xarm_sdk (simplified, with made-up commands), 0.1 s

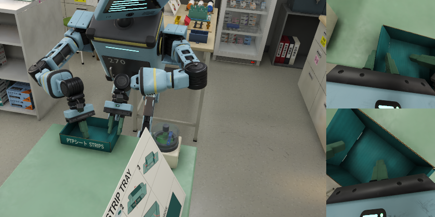R 622 -18 17, 28 32 -90, 77 -64 1, 0. L 599 100 42, 64 1 -77, 1 -100 0, 28. Base. Camera 1519 444 824, -82 -13 -56, -20 98 6
right.set_servo_cartesian([622.3, -17.9, 16.8, 179.2, -25.2, 50.7])
right.set_gripper_position(0)
left.set_servo_cartesian([599.0, 99.6, 42.0, 179.8, -39.8, 0.9])
left.set_gripper_position(214)
base.move(0.0, 0.0, 0.0)

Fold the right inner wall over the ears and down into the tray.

right.set_servo_cartesian([621.5, -18.2, 9.9, 179.5, -24.5, 50.4])
left.set_servo_cartesian([600.1, 102.7, 27.5, 180.0, -39.5, 1.3])
left.set_gripper_position(168)
base.move(-0.1, 0.0, 0.0)
